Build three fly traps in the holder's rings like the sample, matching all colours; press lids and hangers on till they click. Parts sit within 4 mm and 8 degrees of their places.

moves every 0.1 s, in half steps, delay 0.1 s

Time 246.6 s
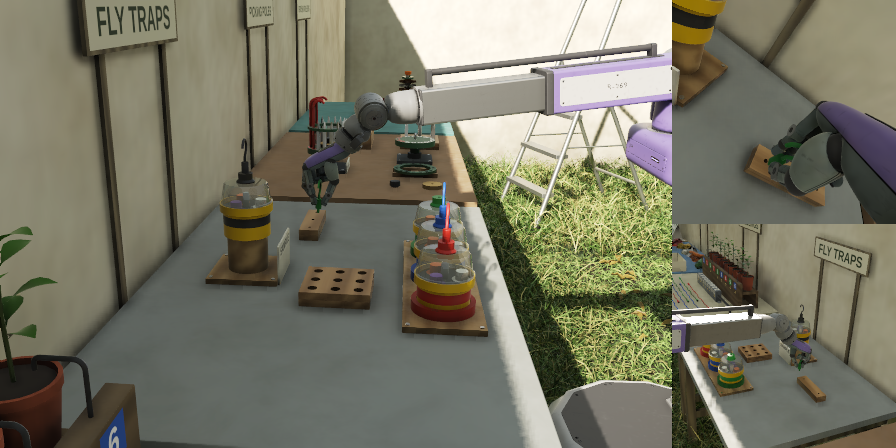C517 R495595627499600500402499522005t516536622i524557622m507557624r492529570l484529561e551541627

R614434444t501515494i499494498r500499496
R618440443r500500496l500501499
R620444442
R624448441l500501499
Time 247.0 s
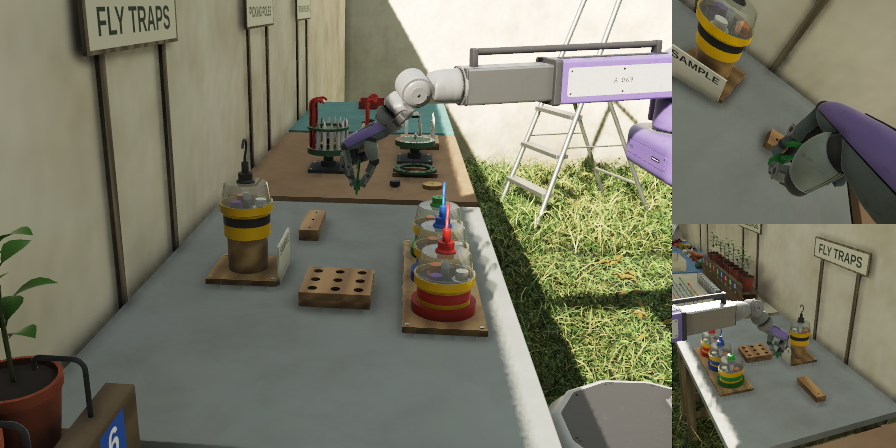C517 R518582616499600500403499522005t516537622i524557622m507557624r492528567l484530558e574531618

R625452440499502498500
R620460442m499490496r500500497
R612466445
R593482456
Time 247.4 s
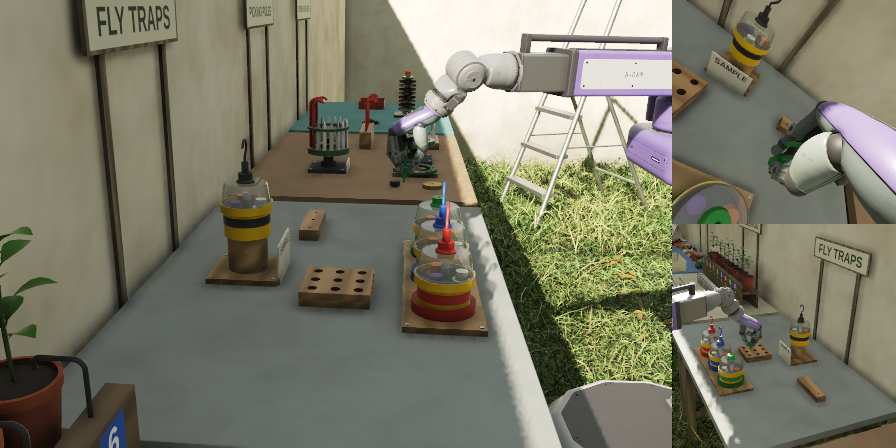C517 R542574604499600500403499523005t516537622i524557622m507557624r492528565l483531557e596524608

R567498469
R538508483
R515506495
hold
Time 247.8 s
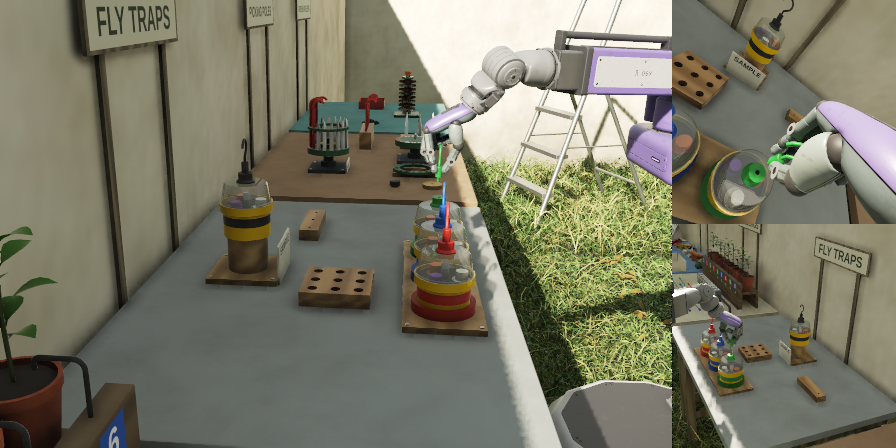C517 R553573598500600500403500524005t516537622i524557622m507557624r492528565l483531557e605524605

hold
hold
R501516502502502495500
R499532504506502492500
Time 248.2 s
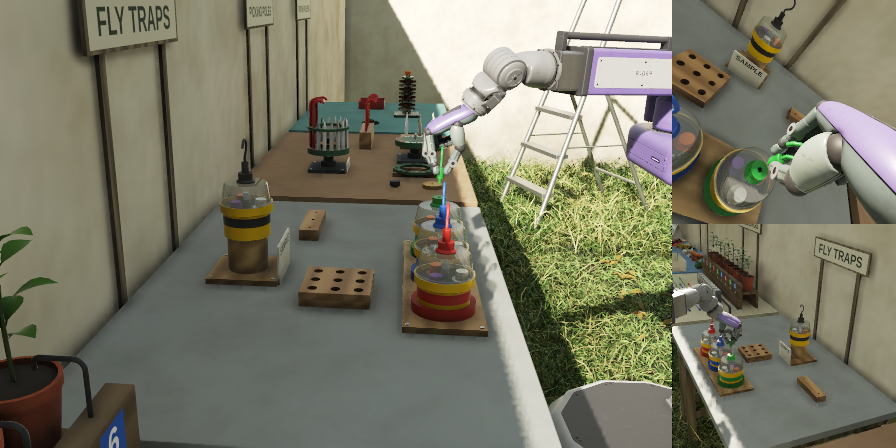C517 R554574598500600500403500523005t516537622i524557622m507557624r492528565l483531557e604525605

R499538503
R501534504
R501526504
R501520502
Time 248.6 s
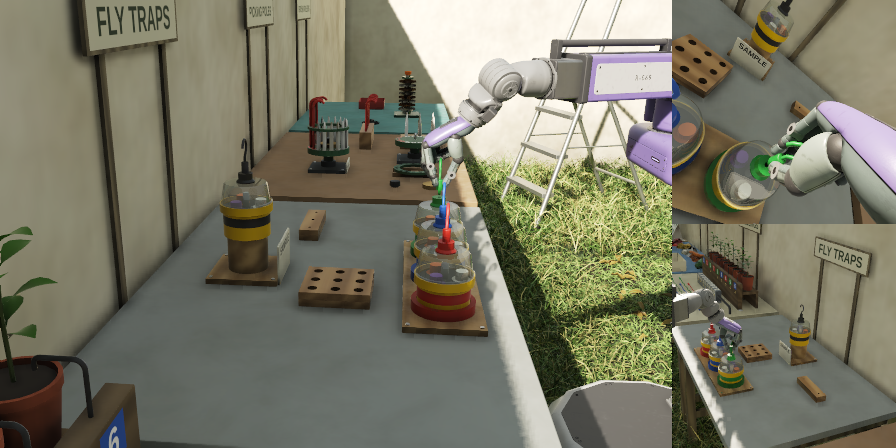C517 R554580598504600502403503524005t516537622i524557622m507557624r492528565l483531557e603529604

R501512502
hold
hold
Rt500511496i499496499m499492496
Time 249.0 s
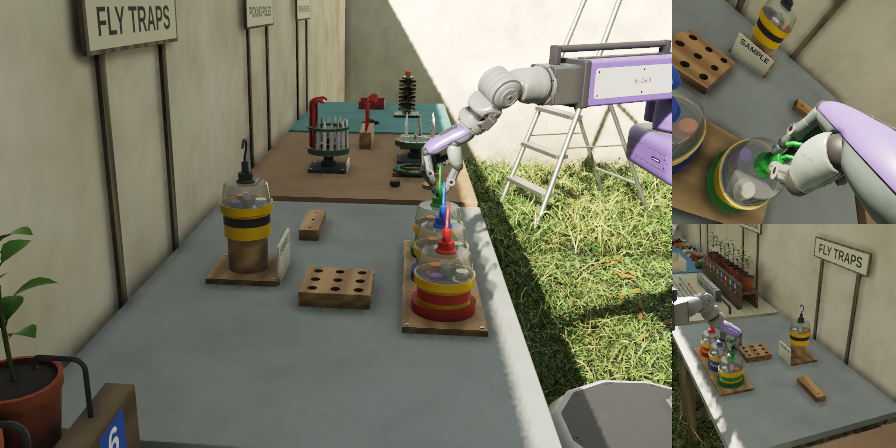C517 R554583598504600502403503524005t516537622i524557622m507557624r492528565l483531557e603532604

Rt500504499i500499500m500497499r500500499
Rt500499500i500501500m500501500r500500501
Rr499500500
Rt500499500i500501500m500501500r500500499
Rm500501500r500500499
Rt500497500i500503500m500503500
Rt500492499i500510500m500509499r500500503l500500502
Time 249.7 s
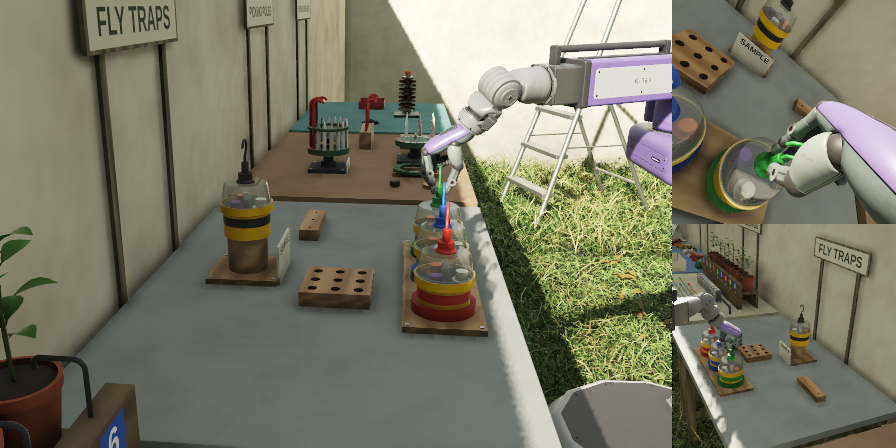C517 R554583598504600502403503524009t516535622i524559622m507559624r493528565l483531557e603532604

Rt499490499i500514500m500513498r500500505l499500505
Rt499493500i500511501m500508499r499502508l499501510
Rr499502507l500501506
Ri499501500r499501504l500501504
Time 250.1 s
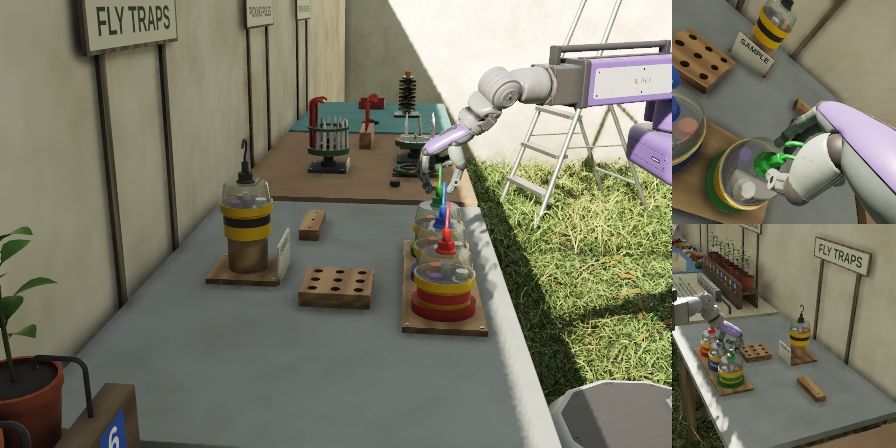C517 R554583598504600502403503524031t515526622i524572623m507571623r492529572l482531564e603532604

Ri499499500r500501503l500501502
Ri500498500r500501503l500501502
Ri500497500l500501502
Rr500501502l500501504
Rl500500504
hold
